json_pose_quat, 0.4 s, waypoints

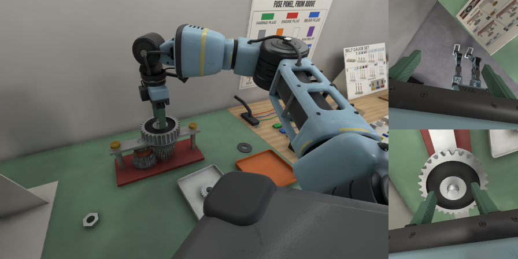R 534 -400 184, 1 0 -100, -87 50 -1, 63. L 425 261 398, 0 0 -100, 0 -100 0, 110. Base. Head -54 36. Camera 154 -70 494, 48 -65 -58, -81 -59 0
{"right": {"position": [0.534, -0.400, 0.184], "rotation": [0.002, -0.500, 0.866, -0.004], "gripper": 0.063}, "left": {"position": [0.425, 0.261, 0.398], "rotation": [0.000, -1.000, 0.000, 0.000], "gripper": 0.110}, "base": [0.000, 0.000, 0.000], "head": [-0.937, 0.623]}

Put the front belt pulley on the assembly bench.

{"right": {"position": [0.534, -0.401, 0.164]}, "head": [-0.936, 0.624]}
